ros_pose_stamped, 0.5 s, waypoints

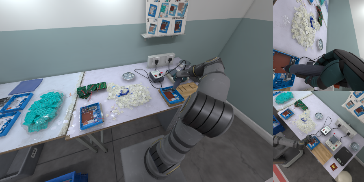R 401 -281 191, 39 -32 -87, 64 77 1, 30, tips 19 15 105, 19 58 105, 5 56 105. Base. Head -17 45. Camera 17 134 573, 68 -21 -71, -29 -96 0
pose: {position: {x: 0.4014, y: -0.2809, z: 0.1914}, orientation: {x: 0.329, y: 0.908, z: -0.085, w: 0.244}}
gripper: {position: 0.0296}
thumb: {thumb_x: 0.0191, thumb_y: 0.0152, thumb_z: 0.1046}
index: {index_x: 0.0193, index_y: 0.0584, index_z: 0.1053}
middle: {middle_x: 0.0050, middle_y: 0.0564, middle_z: 0.1049}
base: {forward: 0.0000, left: 0.0000, turn_left: 0.000}
head: {pan: -0.298, tilt: 0.787}

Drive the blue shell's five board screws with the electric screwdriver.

pose: {position: {x: 0.4011, y: -0.2807, z: 0.1944}, orientation: {x: 0.329, y: 0.908, z: -0.084, w: 0.245}}
gripper: {position: 0.0148}
thumb: {thumb_x: 0.0148, thumb_y: 0.0453, thumb_z: 0.0956}
index: {index_x: 0.0176, index_y: 0.0432, index_z: 0.1003}
middle: {middle_x: 0.0048, middle_y: 0.0448, middle_z: 0.0999}
